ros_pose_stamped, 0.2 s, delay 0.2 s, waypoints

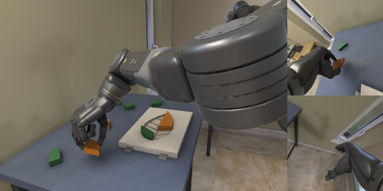R 313 -429 1069, 0 0 -100, 98 -17 0, 96, tips 15 -12 123, 21 106 124, 4 106 125, -13 107 122, -28 104 102. L 439 435 916, 1 2 -100, -65 -76 -2, 16, tips 15 -24 124, 15 -68 125, 7 -44 68, -10 -40 61, -21 -39 55. Camera 84 748 1201, 49 -81 -33, -86 -51 -3
right_pose: {position: {x: 0.3131, y: -0.4288, z: 1.0688}, orientation: {x: 0.766, y: 0.643, z: 0.001, w: 0.001}}
right_gripper: {position: 0.0960}
right_thumb: {thumb_x: 0.0149, thumb_y: -0.0120, thumb_z: 0.1231}
right_index: {index_x: 0.0211, index_y: 0.1056, index_z: 0.1242}
right_middle: {middle_x: 0.0039, middle_y: 0.1063, middle_z: 0.1253}
right_ring: {ring_x: -0.0125, ring_y: 0.1067, ring_z: 0.1216}
right_little: {little_x: -0.0281, little_y: 0.1044, little_z: 0.1022}
left_pose: {position: {x: 0.4395, y: 0.4346, z: 0.9164}, orientation: {x: -0.937, y: 0.348, z: -0.001, w: 0.013}}
left_gripper: {position: 0.0165}
left_thumb: {thumb_x: 0.0153, thumb_y: -0.0244, thumb_z: 0.1240}
left_index: {index_x: 0.0153, index_y: -0.0679, index_z: 0.1252}
left_middle: {middle_x: 0.0066, middle_y: -0.0439, middle_z: 0.0682}
left_ring: {ring_x: -0.0097, ring_y: -0.0400, ring_z: 0.0607}
left_little: {little_x: -0.0209, little_y: -0.0392, little_z: 0.0548}

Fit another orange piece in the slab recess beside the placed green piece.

right_pose: {position: {x: 0.3131, y: -0.4296, z: 1.0685}, orientation: {x: 0.766, y: 0.643, z: 0.002, w: 0.002}}
left_pose: {position: {x: 0.4152, y: 0.3971, z: 0.9364}, orientation: {x: -0.868, y: 0.497, z: -0.003, w: 0.014}}
left_gripper: {position: 0.0024}
left_thumb: {thumb_x: 0.0162, thumb_y: -0.0348, thumb_z: 0.1220}
left_index: {index_x: 0.0163, index_y: -0.0583, index_z: 0.1232}
left_middle: {middle_x: 0.0066, middle_y: -0.0440, middle_z: 0.0633}
left_ring: {ring_x: -0.0098, ring_y: -0.0405, ring_z: 0.0580}
left_little: {little_x: -0.0211, little_y: -0.0403, little_z: 0.0521}
